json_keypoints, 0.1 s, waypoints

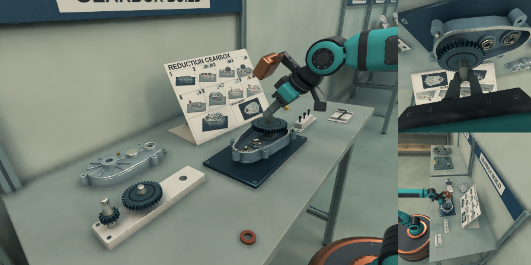R 478 -8 115, 65 -1 -76, 2 100 0, 19. Camera 181 633 382, 62 -66 -42, -75 -65 -8
{"arm": {"points": [400.9, -6.5, 207.0, 478.0, -27.6, 115.3, 478.8, 11.8, 115.4]}}

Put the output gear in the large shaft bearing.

{"arm": {"points": [400.3, -6.6, 199.6, 478.3, -17.5, 108.6, 478.5, 2.9, 108.6]}}
